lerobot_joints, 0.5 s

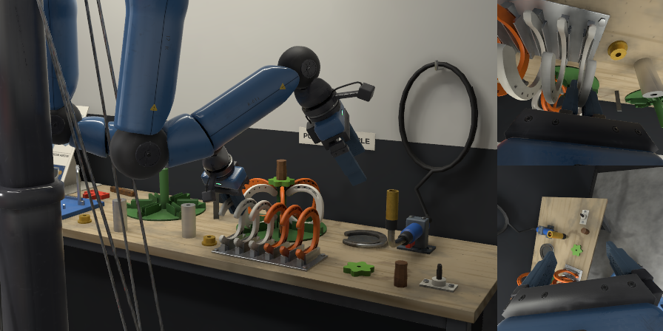R joints 14 -17 136 0 -85 -143, 419 -301 270, 55 -14 -83, -68 -66 -34, 94. L joints -34 -9 98 -29 -70 59, 441 92 96, 52 20 -83, -33 94 2, 13. Torso joints 845. Base. Camera -567 -1189 544, 62 76 -21, 77 -63 -1
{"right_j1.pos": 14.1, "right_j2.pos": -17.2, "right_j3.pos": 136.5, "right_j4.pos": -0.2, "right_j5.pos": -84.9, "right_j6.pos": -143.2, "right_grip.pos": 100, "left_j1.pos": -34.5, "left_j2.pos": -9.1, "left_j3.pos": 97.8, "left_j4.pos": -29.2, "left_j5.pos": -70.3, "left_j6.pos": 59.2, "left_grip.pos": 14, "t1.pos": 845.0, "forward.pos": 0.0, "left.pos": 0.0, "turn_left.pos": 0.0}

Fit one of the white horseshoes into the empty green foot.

{"right_j1.pos": 14.1, "right_j2.pos": -17.3, "right_j3.pos": 136.6, "right_j4.pos": -0.2, "right_j5.pos": -84.9, "right_j6.pos": -143.2, "right_grip.pos": 100, "left_j1.pos": -32.5, "left_j2.pos": -10.7, "left_j3.pos": 105.2, "left_j4.pos": -25.5, "left_j5.pos": -73.4, "left_j6.pos": 54.3, "left_grip.pos": 0, "t1.pos": 845.1, "forward.pos": 0.0, "left.pos": 0.0, "turn_left.pos": 0.0}
